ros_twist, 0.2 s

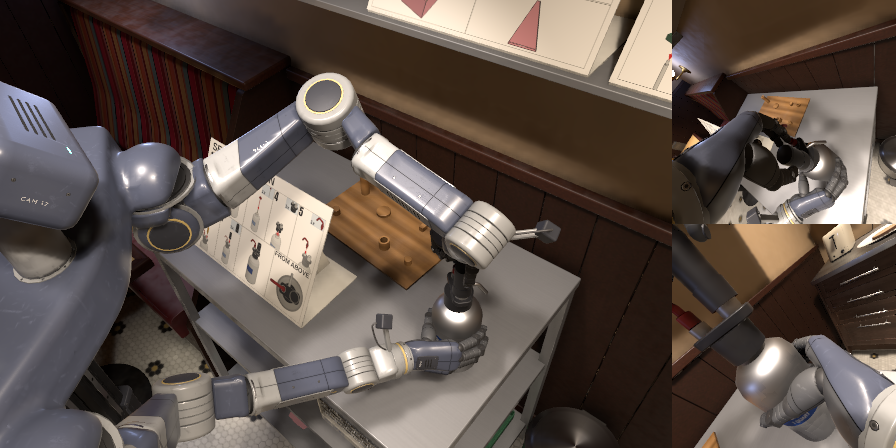R 550 203 973, 50 81 -30, 85 -52 2, 90, tips 16 -10 123, 22 95 125, 5 95 126, -12 95 123, -27 90 109. L 548 186 1166, 0 0 -100, 3 -100 0, 38, tips 15 -21 124, 24 -73 125, 6 -73 125, -10 -40 66, -22 -39 59. Base. Camera 401 -404 1902, -7 70 -71, 99 -2 -11

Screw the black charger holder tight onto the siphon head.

right_twist: {linear: {x: 0.000, y: 0.000, z: 0.000}, angular: {x: 0.00, y: 0.00, z: 0.00}}
right_gripper: {position: 0.075}
right_thumb: {thumb_x: 0.000, thumb_y: 0.000, thumb_z: 0.000}
right_index: {index_x: 0.000, index_y: 0.000, index_z: 0.000}
right_middle: {middle_x: 0.000, middle_y: 0.000, middle_z: 0.000}
right_ring: {ring_x: 0.000, ring_y: 0.000, ring_z: 0.000}
right_little: {little_x: 0.000, little_y: 0.000, little_z: 0.000}
left_twist: {linear: {x: 0.002, y: 0.000, z: 0.003}, angular: {x: 0.00, y: -0.02, z: 1.47}}
left_gripper: {position: 0.038}
left_thumb: {thumb_x: 0.000, thumb_y: 0.000, thumb_z: 0.000}
left_index: {index_x: 0.000, index_y: 0.000, index_z: 0.000}
left_middle: {middle_x: 0.000, middle_y: 0.000, middle_z: 0.000}
left_ring: {ring_x: 0.000, ring_y: 0.000, ring_z: 0.000}
left_little: {little_x: 0.000, little_y: 0.000, little_z: 0.000}
cmd_vel: {linear: {x: 0.000, y: 0.000}, angular: {z: 0.00}}
